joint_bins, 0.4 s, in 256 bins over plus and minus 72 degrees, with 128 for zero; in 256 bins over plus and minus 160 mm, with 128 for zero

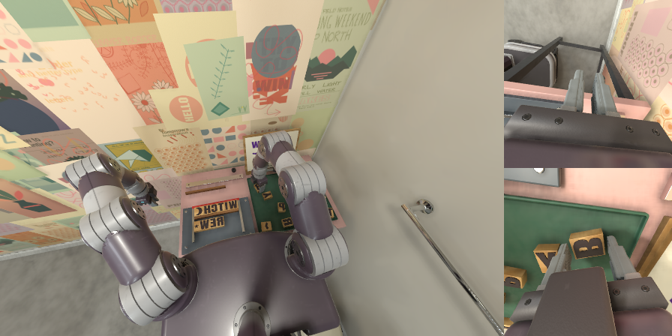R joints -5 58 32 70 0 20 -103, 482 -150 36, 0 0 -100, 95 30 0, 58. L joints 28 64 10 78 0 27 -119, 469 407 84, 0 0 -100, 100 0 0, 17. Torso joints 880. Base. Head -12 54. Camera 16 -13 896, 57 -12 -81, -20 -98 0

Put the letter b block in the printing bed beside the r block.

128 133 127 125 128 128 127 49 128 128 128 128 128 128 128 46 128 128 128 128 128 128
